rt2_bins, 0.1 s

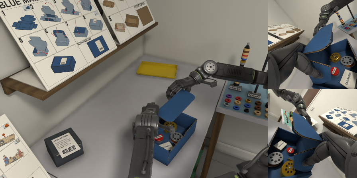R 521 -138 929, 13 44 -89, 40 80 45, 69, tips 12 -1 105, 17 82 105, 3 80 105, -11 76 102, -24 78 91. L 508 36 929, 20 -41 -89, -53 72 -45, 74, tips 13 4 104, 17 -83 105, 3 -83 105, -10 -84 102, -23 -81 89. Base. Camera 116 594 1507, 57 -62 -54, -74 -67 0

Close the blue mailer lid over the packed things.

0 124 128 124 131 126 132 39 128 128 128 128 128 128 128 128 128 128 128 128 128 128 128 124 128 124 126 126 124 26 128 128 128 128 128 128 128 128 128 128 128 128 128 128 128 128 128 128
